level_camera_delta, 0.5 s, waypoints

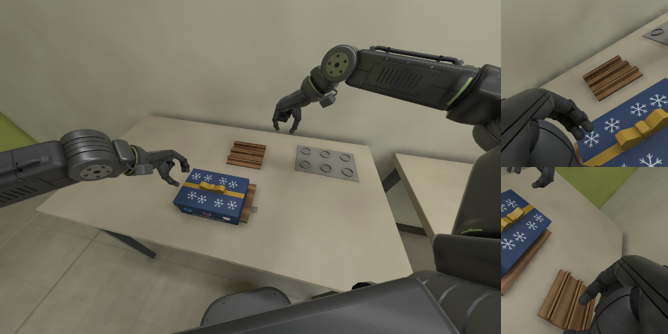R 103 300 421, 3 100 -1, -93 3 37, 18, tips 13 18 105, 13 61 105, 5 36 62, -8 34 56, -18 33 50. L -196 368 292, 26 96 -4, -23 2 -97, 36, tips 12 -15 105, 20 -64 105, 5 -64 105, -8 -34 55, -18 -33 49. Base. Camera 530, 0 75 66, 100 0 0

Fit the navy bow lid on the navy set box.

R500500500500500500501t500499500i500500500m500500499r500500499l500500500 L476487495500500500500t500501500i500500500m500500500r500500500l501500499 B500500500
